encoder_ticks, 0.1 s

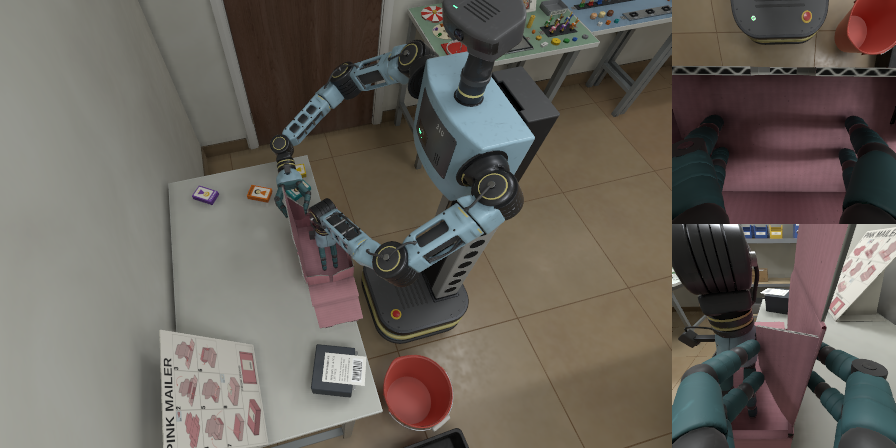R joints 43 42 -67 74 143 -55 -13, 491 -73 954, 3 96 -29, 100 -3 1, 43, tips 18 -30 131, 19 28 131, -19 28 131, -19 -29 131. L joints 58 13 -95 78 61 -72 -21, 419 11 814, 0 0 -100, 3 100 0, 112, tips 19 66 131, 19 -66 131, -19 -66 131, -19 66 131. Torso joints 802. Base. Camera 542 646 2016, -13 -51 -85, -97 26 -1
2532,2531,1283,2890,3671,1422,1901,43,18,-30,131,19,28,131,-19,28,131,-19,-29,131,2703,2201,965,2930,2737,1229,1804,112,19,66,131,19,-66,131,-19,-66,131,-19,66,131,802,0,0,2048

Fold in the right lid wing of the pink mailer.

2534,2530,1284,2886,3672,1420,1902,40,18,-29,131,19,28,131,-19,29,131,-19,-29,131,2695,2196,962,2915,2736,1238,1798,101,19,63,132,19,-65,131,-19,-60,134,-19,58,134,801,0,0,2048
